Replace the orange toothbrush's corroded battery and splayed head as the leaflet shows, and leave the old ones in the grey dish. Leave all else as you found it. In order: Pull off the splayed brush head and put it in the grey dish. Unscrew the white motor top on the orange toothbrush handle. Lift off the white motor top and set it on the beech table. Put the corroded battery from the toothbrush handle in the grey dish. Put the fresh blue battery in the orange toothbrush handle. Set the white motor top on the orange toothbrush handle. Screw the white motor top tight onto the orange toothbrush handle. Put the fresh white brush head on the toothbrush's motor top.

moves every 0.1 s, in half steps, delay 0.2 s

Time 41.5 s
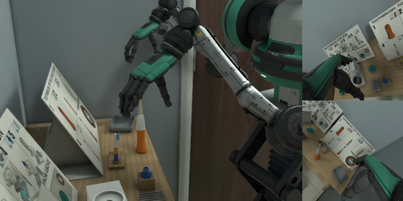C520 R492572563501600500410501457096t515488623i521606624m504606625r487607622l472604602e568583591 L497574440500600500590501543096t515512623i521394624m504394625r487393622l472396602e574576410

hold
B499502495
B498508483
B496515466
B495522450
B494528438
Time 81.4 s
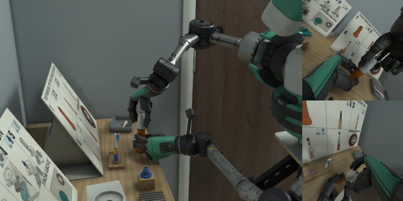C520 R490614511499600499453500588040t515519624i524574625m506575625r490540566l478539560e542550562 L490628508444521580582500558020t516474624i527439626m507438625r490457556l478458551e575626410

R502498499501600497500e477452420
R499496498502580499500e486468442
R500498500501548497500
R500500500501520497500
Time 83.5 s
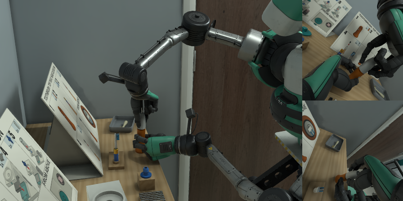C520 R490614510500600501529499596020t515529624i524563625m507565625r490540564l479539558e536542545 L490628508444521580582500558020t515473624i525439626m507438625r490457556l478458551e575626410

R501500502500484500500t501515496m499493498r500500497l500500498
R501500502500460500500i499493498r500500497l500500498
R501500502500432500500t501516495m500492497r500500497l500500498e518480531
R500500500500410500500i499492498l500501498
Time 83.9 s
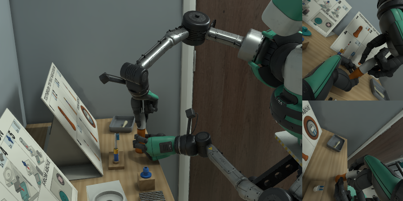C520 R490614511500600501517499599020t516529624i524563625m506565625r490540560l479540555e537541547 L490628508444521580582500558020t515474624i525439626m507438625r490457556l478458551e575626410

R500498500500398500500t500519494i499491497m500492497r500501497l500501498e533476555 Lt506459481m499516493
R501498502500396500500t500521493i498490497m500491497l500501498
R501498502500396500500l500501498e547488572
R502498499500396500500r499501499
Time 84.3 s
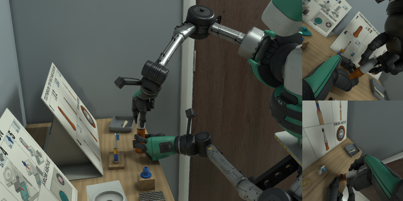C520 R490614511500600501451499587019t516529624i524562625m506564625r490541557l478541552e543537557 L490628508444521580582500558020t516474624i525439626m508438625r490457556l478458551e575626410

R502498499500394500500e558528589
R501498502498394501500
R499498503497394499500r500502499e569556588
R499498503498396501500
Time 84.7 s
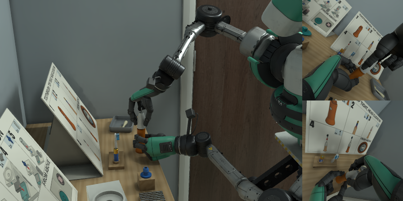C520 R490614510500600501405500531019t516530624i523562625m506564625r490542556l478542551e554541574 L490628508444521580582500558020t516474624i525439626m508438625r490457556l478458551e575627410

R499498503498400501500
R500498500498406501500
R498498501497412499500t499520494
R497498502497416499500
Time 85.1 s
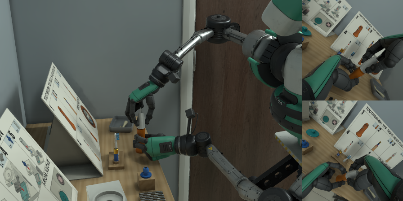C520 R491614510500600502408501461019t516530624i523563625m506564625r490543556l478542551e565549585 L490628508444521580582500558020t517474624i525439626m508438625r490457556l478458551e575626410

R497498502497416499500
R497498502500412500500e480536491
R496498501499408498500 L500500500500500500500
R497498499499402498500
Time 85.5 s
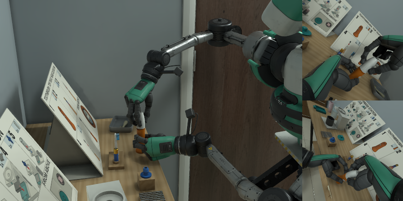C520 R491614511499600502454501411019t516530624i523563625m506565625r490543556l478542551e564553586 L490629508443521580582500558020t517474624i525439626m508438625r490457556l478458551e575626410

R497498499499398498500
R497498499499396498500e431508442 L502500499
R497498499498394497500
R499498498501394497500
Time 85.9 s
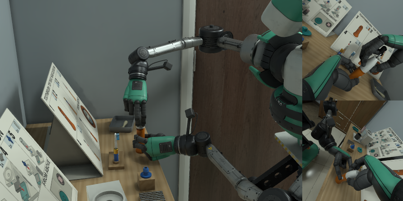C520 R490614511499600501515502401019t516530624i523563625m506565625r490543556l478542551e553557578 L490629508443521580582500558020t517474624i525439626m508438625r490457556l478458551e575626410

R499500498501394497500e437502417
R499500496501406497500e445490419
R499498496501424497500
R499500498502452499500
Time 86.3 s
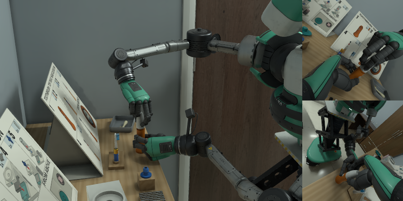C520 R490614511499600500577501436019t515530624i523563625m506565625r490543556l478542551e541557563 L490629508443521580582500558020t517474624i525439626m508438625r490457556l478458551e575626410

R500500500502478499500
hold
hold
hold
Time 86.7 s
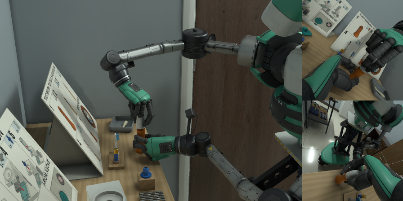C520 R490614511499600500589501455019t515530624i523563625m506565625r490543556l478542551e538557558 L490629508443521580582500558020t517474624i525439626m508438625r490457556l478458551e575626410

R499496498
R499492498
R500484500
R500476500
R500468500
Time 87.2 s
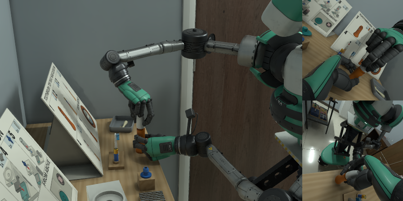C520 R490613511500600501589500455019t514530624i523563625m506565625r490543556l478542551e538557557 L490629508444521580582500558020t517474624i525439626m508438625r490457556l478458551e575626410

R500464500m500489495
R500462500e501480497
R500466500e501482497
R500478500e501488497
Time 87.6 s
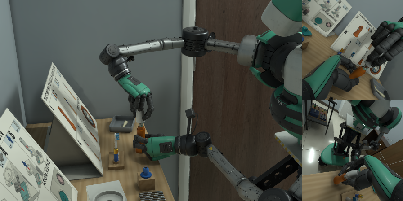C520 R490606511500600500589501455019t514530624i523562625m506565625r490543556l478542551e538554557 L490629508444521580582500558020t517474624i525439626m508438625r490457556l478458551e575626410

hold
hold
hold
hold
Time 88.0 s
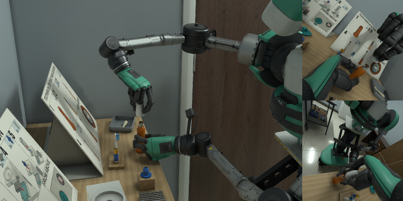C520 R490602511500600500589500455019t514530624i523562625m507565625r490543556l478542551e538553557 L490629508444521580582500558020t517474624i525439626m508438625r490457556l478458551e575626410

hold
R495494515500536500500
R491488530500574500500
R487494542500596500500e551498579
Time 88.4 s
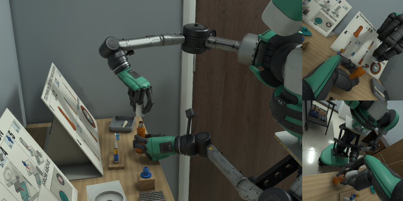C520 R490602511500600501585501447019t514530624i523562625m507565625r490543556l478542551e539553559 L490629508444521580582500558020t517474624i525439626m508438625r490457556l478458551e575626410

R485506543500596500500e560498578
R486518540498596501500e563502576
R487524535498596501500
R490530533499596503500
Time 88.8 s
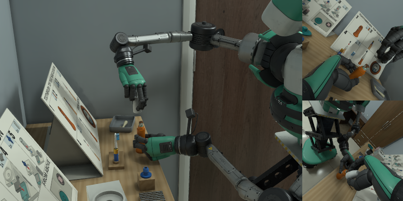C520 R487603520500600502534501406019t514530624i523562625m507565625r490543556l478542551e550553574 L490629508444521580582500558020t517474624i525439626m508438625r490457556l478458551e575626410

R491536530501596502500t502520493
R492540524499596503500
R493542519499596503500e558504538
R495542515501592502500
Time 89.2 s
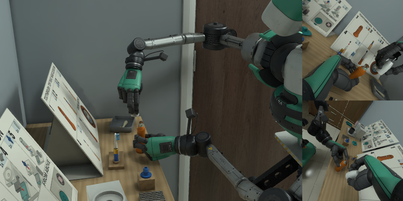C520 R485611526501600502467502406019t514530624i523562625m507565625r490543556l478542551e564556586 L490629508444521580582500558020t517474624i525439626m508438625r490457556l478458551e575626410

R497540509501588502500
R499540506501586504500
R499540503501584504500
R498542501502584503500e491520497
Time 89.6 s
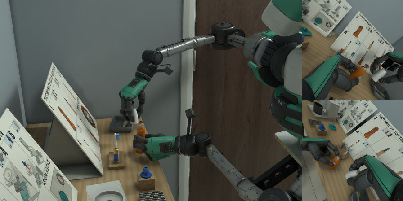C520 R484619528502600502417503444019t514530624i523562625m507565625r490543556l478542551e571556590 L490629508444521580582500558020t517474624i525439626m508438625r490457556l478458551e575626410

R497546502502586503500
R497554502502570503500
R497558499502538503500
R500552500
